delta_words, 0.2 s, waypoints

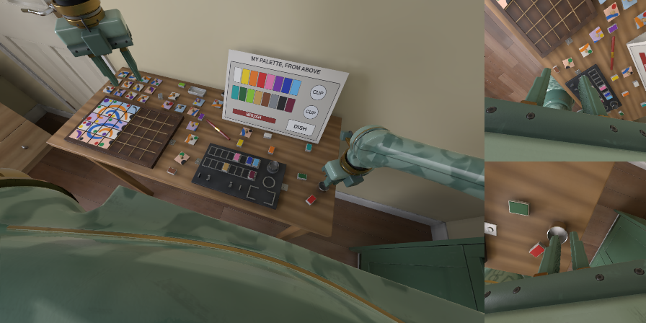R 282 528 206, 1 100 0, 98 -1 21, 16. L -284 286 384, 0 100 -1, 93 0 37, 44. Base. Camera 583, 0 88 47, 100 0 0

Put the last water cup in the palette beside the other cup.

R down 32 tipaway 0 L right 0 B500500500
